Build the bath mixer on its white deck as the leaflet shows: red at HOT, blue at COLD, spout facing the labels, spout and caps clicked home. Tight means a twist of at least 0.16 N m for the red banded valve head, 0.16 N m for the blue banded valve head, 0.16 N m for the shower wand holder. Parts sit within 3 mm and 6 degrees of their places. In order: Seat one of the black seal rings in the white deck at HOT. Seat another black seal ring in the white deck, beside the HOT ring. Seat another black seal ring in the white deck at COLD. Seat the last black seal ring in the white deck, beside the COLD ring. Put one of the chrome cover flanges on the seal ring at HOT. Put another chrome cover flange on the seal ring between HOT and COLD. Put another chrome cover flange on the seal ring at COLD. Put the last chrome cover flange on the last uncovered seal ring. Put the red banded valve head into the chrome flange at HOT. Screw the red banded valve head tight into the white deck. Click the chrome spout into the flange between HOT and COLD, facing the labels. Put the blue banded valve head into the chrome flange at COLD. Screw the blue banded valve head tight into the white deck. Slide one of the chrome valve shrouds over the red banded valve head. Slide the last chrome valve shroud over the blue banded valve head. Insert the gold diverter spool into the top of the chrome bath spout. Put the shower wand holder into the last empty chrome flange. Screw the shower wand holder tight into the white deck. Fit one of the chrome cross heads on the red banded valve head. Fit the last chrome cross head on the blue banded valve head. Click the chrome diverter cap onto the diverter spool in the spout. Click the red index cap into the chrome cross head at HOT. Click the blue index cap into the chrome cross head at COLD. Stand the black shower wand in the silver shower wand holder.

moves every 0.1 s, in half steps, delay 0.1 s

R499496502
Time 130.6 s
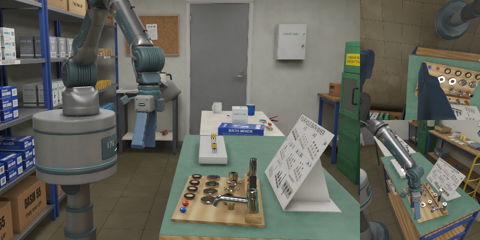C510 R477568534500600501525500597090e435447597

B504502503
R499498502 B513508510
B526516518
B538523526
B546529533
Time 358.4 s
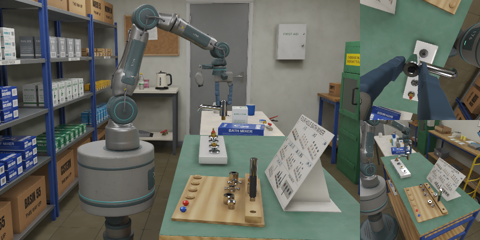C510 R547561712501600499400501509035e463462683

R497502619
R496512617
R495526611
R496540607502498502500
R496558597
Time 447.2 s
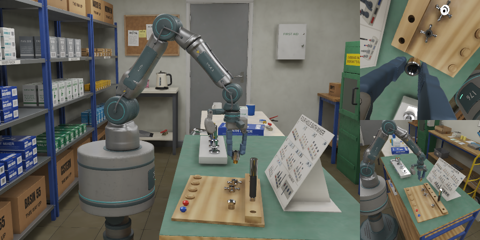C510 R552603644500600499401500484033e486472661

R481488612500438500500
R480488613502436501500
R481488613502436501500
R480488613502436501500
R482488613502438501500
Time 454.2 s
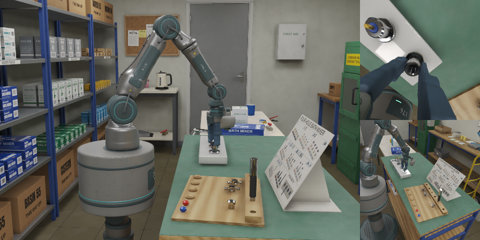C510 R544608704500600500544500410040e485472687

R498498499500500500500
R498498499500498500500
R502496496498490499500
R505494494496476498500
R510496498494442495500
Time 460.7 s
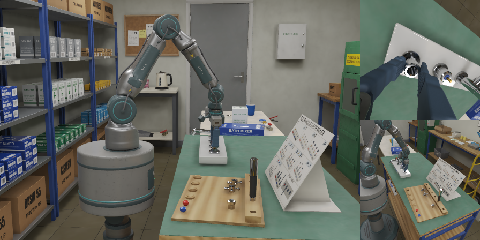C510 R542608713503597522513478597035e484471685

R516500486504610499500
R514500485504600499500
R509500483503586498500
R505500485503576497500
R503498484504572498500
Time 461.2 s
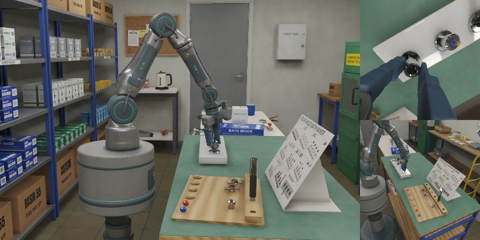C510 R546609711519598512581478554035e480469687

R501498484504572498500
R499500484504570497500
R497500484501570496500
R495500485501576496500
R493500483502580496500
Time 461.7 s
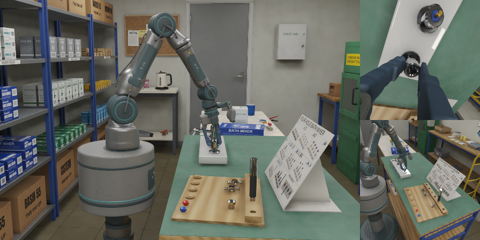C510 R547608708522597498597478495035e480469690

R491500484502578498500
R491500487500570498500
R490500491499554498500
R493500495499530498500
R494500497
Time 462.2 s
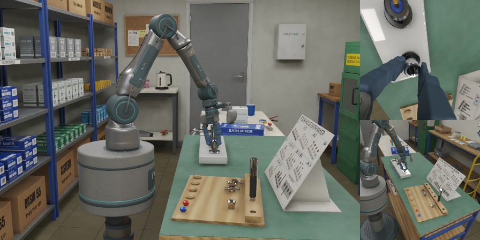C510 R546608706519597488582477448035e481470692

hold
hold
R494500499499502498511
hold
hold
hold
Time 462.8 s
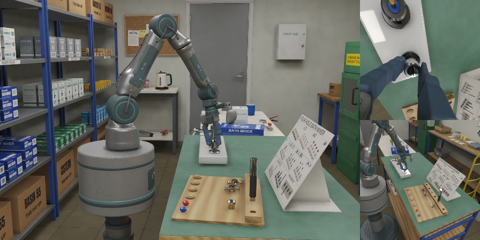C510 R546608706520597488582477447046e481470692

hold
hold
R494500499500498500500
R499498498501490502500
R504498500500476504500
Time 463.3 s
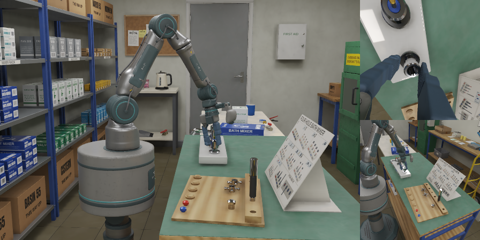C510 R547608706520597488583477450046e481470692

R506498506502452508500
R505498509504430512500
R503496512503418514500
R499498515502410516500
R493498517498404518500
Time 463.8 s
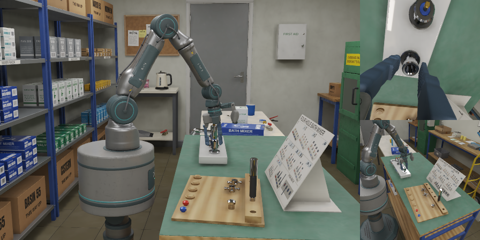C510 R548608709512599500599488508046e483471689

R491498517495396518500
R487498517494390515500
R484498514494386508500
R481496511495386504500
R477498507498384501500
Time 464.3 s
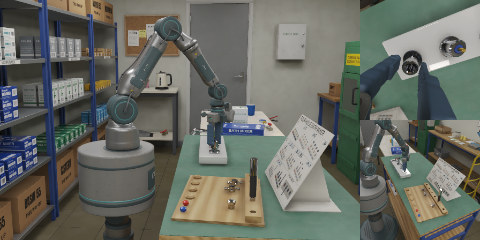C510 R545608713500600500548500588046e486473691

R477498503500384500500
R477498498500386500500
R478496496500386500500
R479498491500386500500
R481498487500386500500
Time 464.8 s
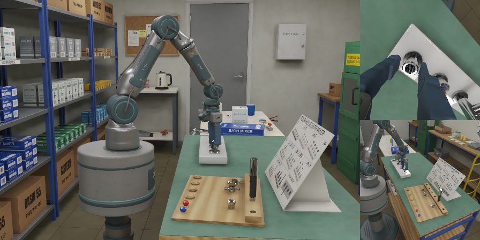C510 R539608713500600500447500585046e483471691

R484498483497386501500
R488496480497386500500
R493496478500386500500
R495498476500386500500
R498498478498386500500
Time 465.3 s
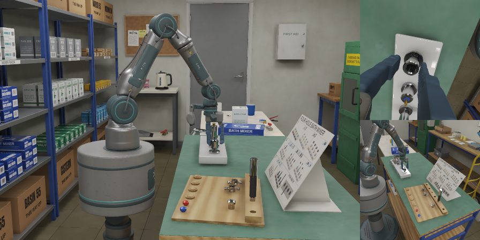C510 R537608708500600500400500498046e481470689

R503498478498384500500
R509498480500384500500
R511498481500386500500
R514498485498386499500
R515498490499390498500
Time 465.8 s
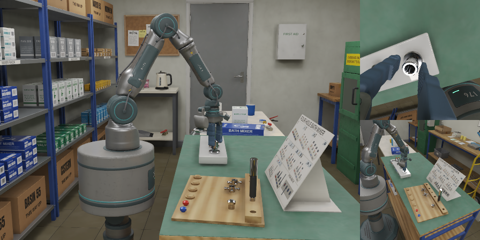C510 R539608703500600500452500412046e483470687

R515498494499402498500
R514498498499422498500
R507498505500454498500
R500500508500482500460
R498500506500498500460
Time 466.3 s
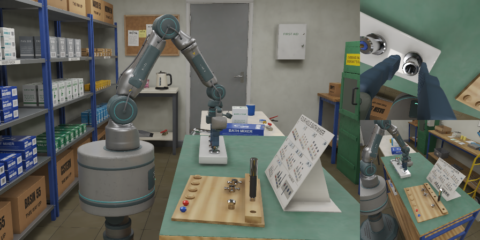C510 R542609704500600500508500400046e484471687

R498498502500502500460
R498496498500500500490
R496498498500510500490
R492498499500540500490
R488498499500572500500
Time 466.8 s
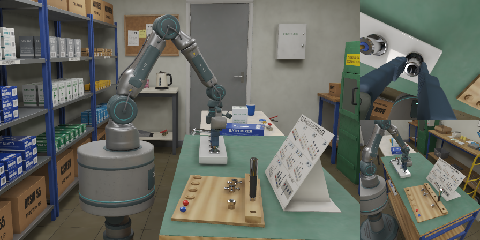C510 R542609704500600500496500400033e484471687

R486498503502596500500
R485498505502608500500
R486498508502614499500
R488498510503614501500
R492498511503614500500
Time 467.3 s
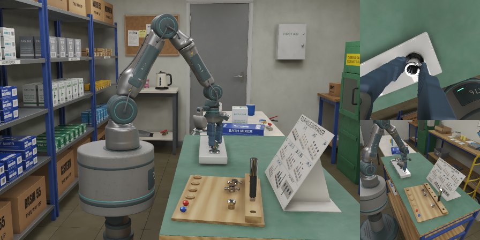C510 R538609706500600499416500446033e482470688

R496498514503614499500
R499498515503616499500
R502498514502616498500
R505498514504614498500
R508498512504614499500
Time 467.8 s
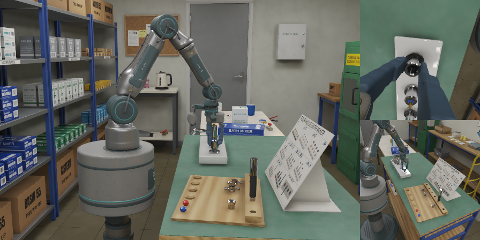C510 R538609710499600499411500546032e483471690

R510496511502614499500
R513498507502614499500
R515498504501614498500
R517498502501614498500
R517498498501614498500
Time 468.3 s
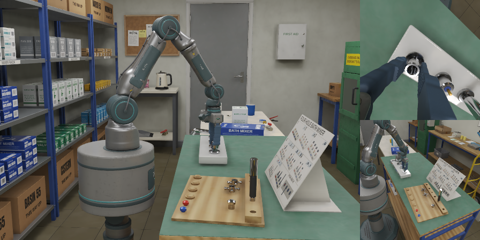C510 R541609712499600500494500600032e485472691

R516498493500614498500
R515498490500614498500
R514498486501614497500
R511498484501614497500
R507498482499614499500
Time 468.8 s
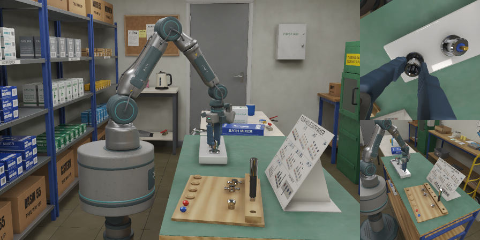C510 R545609711499600500583500555032e487473690

R504498479498614499500
R502496479500614500500
R497496479500614500500
R493496480498614500500
R489496482498612500500
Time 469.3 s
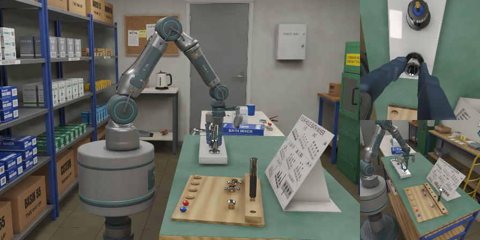C510 R546609707500600501590500456032e487473689

R488496484498604501500
R489496489500584500500
R490496491500556500500
R494496494499528502500
R496496495
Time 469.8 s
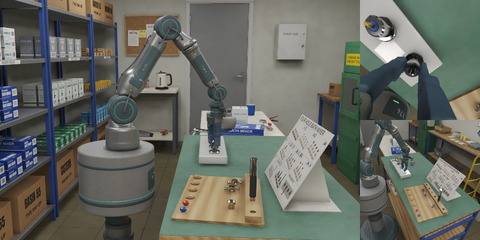C510 R544609705500600500545500411032e486472688

hold
hold
R497496496500498500513
hold
hold
hold
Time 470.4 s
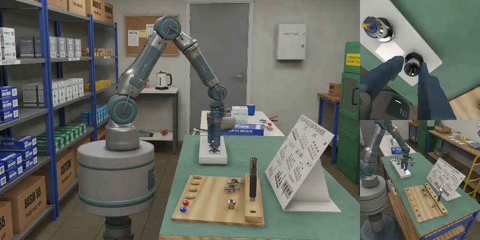C510 R544609704500600500545500410045e486472688

R499498497500498500500
R503498495498492499500
R506496492494476495500
R510496498486442488500
R511496509481414481500
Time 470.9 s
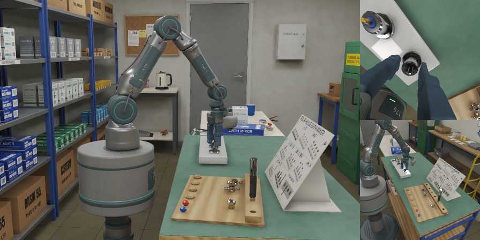C510 R546609704504600496562494422045e485472689

R512496514482400478500
R509496516487398479500
R505496516494406485500
R501496515499418492500
R500498512501424496500
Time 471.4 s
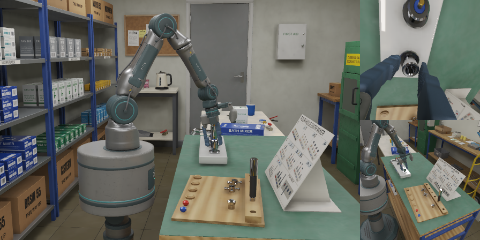C510 R548609708523597499597477496045e480470690

R498498512500426498500
R495498512500428500500
R491498510500428500500
R489498511500426500500
R487498511500424500500
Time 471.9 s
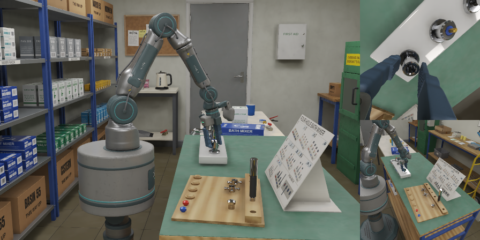C510 R547609711519597513579477557045e481469687

R487496511500418500500
R483498509501406501500
R480498507501396502500
R478498505500390500500
R477498500500394500500
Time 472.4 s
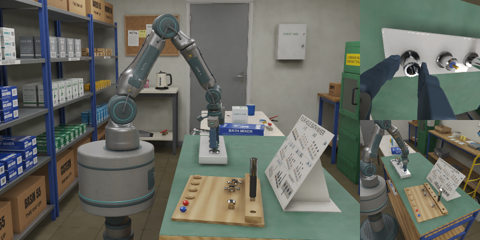C510 R543609714502597524508476597045e485471685

R478498498500408500500
R485498494500430500500
R494500490500462500500
R500500489499488502460
R500500491499498502460
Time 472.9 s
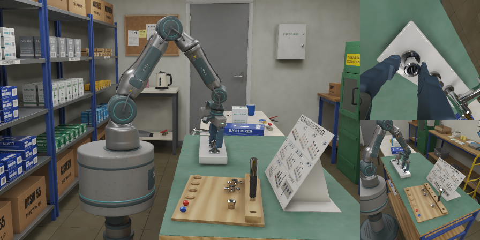C510 R540609713490597522459476588045e488473685

R500500491500500500460
R500500491500500500460
R501500494500502500490
R501500494500502500490
R501500494500510500490
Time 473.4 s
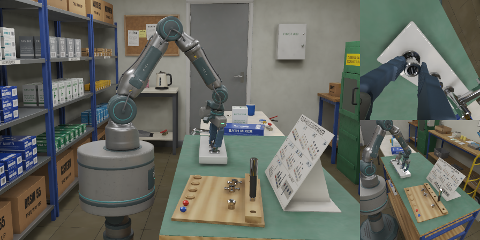C510 R540609713489597521458476588035e488473685

R505500494500534500500
R509500495503560499500
R513500494503580499500
R514500493502590500500
R513500491502594500500
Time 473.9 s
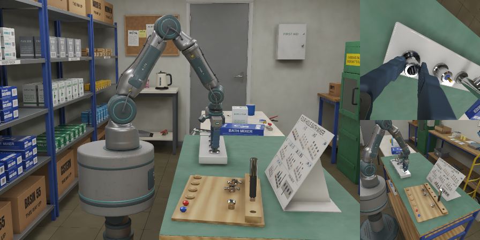C510 R542609713502597523509477597035e485471685

R511500489502584500500
R507500488502562499500
R504500490502548499500
R503500489502548499500
R504500488503552498500
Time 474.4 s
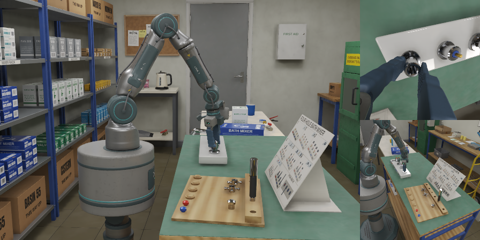C510 R545609712514597518560478577035e482470686

R503498488503556498500
R502498487503558497500
R500498487503558497500
R501498488502560497500
R500498488502560497500
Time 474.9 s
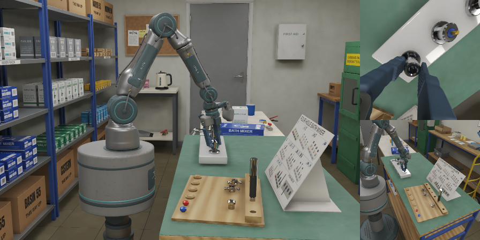C510 R547609710521597508589478539035e480469688

R498500490503558497500
R494500492503554497500
R495502493503542497500
hold
R496502496500508498500
